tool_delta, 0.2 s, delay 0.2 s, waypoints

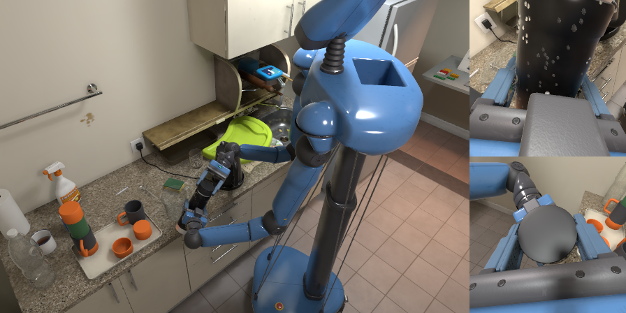R -122 1034 1004, -50 27 -82, -84 -35 40, 68. L -176 1132 988, -8 25 96, 88 47 -5, 76. Base. Camera 2167, 0 65 76, 100 0 0

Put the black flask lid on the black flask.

R498500502500500500490 L504499500514501500490 B500500500
